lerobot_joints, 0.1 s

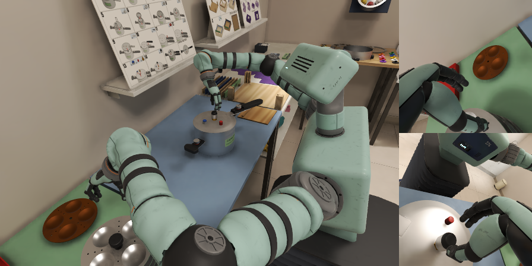R joints 111 62 -83 70 -83 128 36, 525 -200 213, 0 0 -100, -72 69 1, 42, tips 12 12 104, 20 67 105, 5 67 105. L joints 135 97 -112 110 -125 83 -139, 542 384 217, 0 0 -100, -91 -41 0, 59, tips 12 -4 104, 18 -75 105, 3 -76 105. Torso joints 165. Base. Camera 113 611 685, 44 -70 -56, -87 -49 -5
{"right_j1.pos": 110.7, "right_j2.pos": 61.7, "right_j3.pos": -82.9, "right_j4.pos": 70.3, "right_j5.pos": -83.1, "right_j6.pos": 128.1, "right_j7.pos": 36.2, "right_grip.pos": 52, "right_thumb_x.pos": 12.2, "right_thumb_y.pos": 12.5, "right_thumb_z.pos": 104.4, "right_index_x.pos": 19.9, "right_index_y.pos": 66.5, "right_index_z.pos": 105.1, "right_middle_x.pos": 5.2, "right_middle_y.pos": 66.7, "right_middle_z.pos": 105.1, "left_j1.pos": 135.2, "left_j2.pos": 96.6, "left_j3.pos": -112.2, "left_j4.pos": 109.7, "left_j5.pos": -124.6, "left_j6.pos": 83.0, "left_j7.pos": -138.5, "left_grip.pos": 73, "left_thumb_x.pos": 12.5, "left_thumb_y.pos": -3.7, "left_thumb_z.pos": 104.1, "left_index_x.pos": 18.0, "left_index_y.pos": -75.5, "left_index_z.pos": 105.3, "left_middle_x.pos": 3.3, "left_middle_y.pos": -75.6, "left_middle_z.pos": 105.0, "t1.pos": 165.1, "forward.pos": 0.0, "left.pos": 0.0, "turn_left.pos": 0.0}

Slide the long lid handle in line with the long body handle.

{"right_j1.pos": 111.1, "right_j2.pos": 61.6, "right_j3.pos": -83.0, "right_j4.pos": 70.0, "right_j5.pos": -83.2, "right_j6.pos": 128.8, "right_j7.pos": 35.8, "right_grip.pos": 52, "right_thumb_x.pos": 12.3, "right_thumb_y.pos": 12.3, "right_thumb_z.pos": 104.4, "right_index_x.pos": 19.9, "right_index_y.pos": 66.6, "right_index_z.pos": 105.1, "right_middle_x.pos": 5.2, "right_middle_y.pos": 67.0, "right_middle_z.pos": 105.1, "left_j1.pos": 135.1, "left_j2.pos": 96.6, "left_j3.pos": -112.2, "left_j4.pos": 109.7, "left_j5.pos": -124.6, "left_j6.pos": 83.0, "left_j7.pos": -138.5, "left_grip.pos": 74, "left_thumb_x.pos": 12.4, "left_thumb_y.pos": -3.4, "left_thumb_z.pos": 104.1, "left_index_x.pos": 17.9, "left_index_y.pos": -75.6, "left_index_z.pos": 105.3, "left_middle_x.pos": 3.3, "left_middle_y.pos": -75.8, "left_middle_z.pos": 105.0, "t1.pos": 165.1, "forward.pos": -0.1, "left.pos": 0.0, "turn_left.pos": 0.0}
